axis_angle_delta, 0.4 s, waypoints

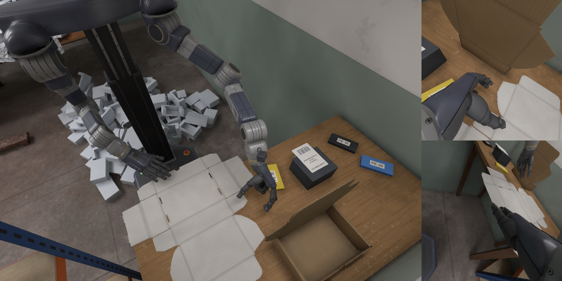R 340 -63 841, 0 1 -100, 71 71 1, 29, tips 56 104 74, 27 143 97, 4 153 102, -17 145 98, -39 120 88. L 699 225 927, 25 -68 -68, -64 -65 42, 87, tips 15 4 125, 23 -98 125, 6 -98 126, -10 -40 66, -22 -39 59. Base. Camera 913 18 1643, -57 22 -79, 45 89 -8

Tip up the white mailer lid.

right position: 0.0 0.0 -1.7; rotation: 0.34 0.53 -0.78 0.2; gripper: 2.9; thumb: 0.0 0.0 0.0; index: 0.0 0.0 0.0; middle: 0.0 0.0 -0.1; ring: 0.0 0.0 0.0; little: -0.1 0.3 -0.4
left position: 3.8 -1.5 -2.1; rotation: -0.74 0.00 0.67 22.8; gripper: 8.8; thumb: 0.0 0.0 0.0; index: 0.0 0.0 0.0; middle: 0.0 0.0 0.0; ring: 0.0 0.0 0.0; little: 0.0 0.0 0.0
base: 0.0 0.0 0.0
